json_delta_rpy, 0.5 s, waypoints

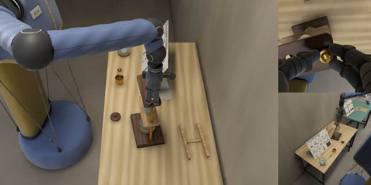R 785 -300 362, -1 1 -100, 8 -100 -1, 14, tips 0 -19 176, 15 16 177, -15 19 178. Base. Camera 924 -1182 1421, -15 64 -75, 97 23 1

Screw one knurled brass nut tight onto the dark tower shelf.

{"arm": {"position": {"x": 1.9, "y": -1.5, "z": 0.2}, "rotation": {"roll": -0.4, "pitch": -0.1, "yaw": -51.2}, "grip": 0.00, "thumb": {"thumb_x": 0.0, "thumb_y": 11.0, "thumb_z": -4.0}, "index": {"index_x": 0.0, "index_y": -8.0, "index_z": -3.0}, "middle": {"middle_x": 0.0, "middle_y": -9.0, "middle_z": -3.0}}, "base": {"forward": 0.0, "left": -0.2, "turn_left": 0.0}}
